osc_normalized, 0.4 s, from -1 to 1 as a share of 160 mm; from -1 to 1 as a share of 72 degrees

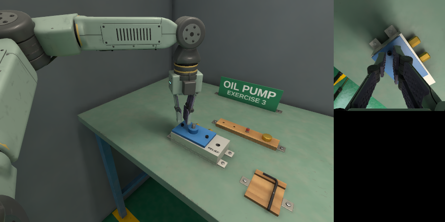R 664 -174 81, 0 0 -100, 33 -95 0, 13. Camera 221 -183 373, 85 12 -52, 13 -99 -1

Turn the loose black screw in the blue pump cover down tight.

[0.004, 0.004, -0.007, 0.001, 0.000, 0.509, 0.78]
